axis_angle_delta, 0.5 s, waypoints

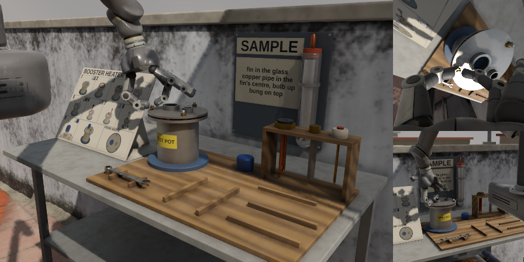R 594 281 184, 16 -21 -97, 68 -69 26, 13, tips 0 -19 158, 30 124 157, 0 17 160, -30 124 157. Base. Camera -30 -565 385, 67 70 -26, 72 -69 0

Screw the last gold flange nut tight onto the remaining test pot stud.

position: 0.0 0.1 0.0; rotation: -0.11 0.17 0.98 58.0; thumb: 0.0 0.0 0.0; index: 0.0 0.0 -0.1; middle: 0.0 0.0 0.0; ring: 0.0 0.0 0.0
base: 0.0 0.0 0.0
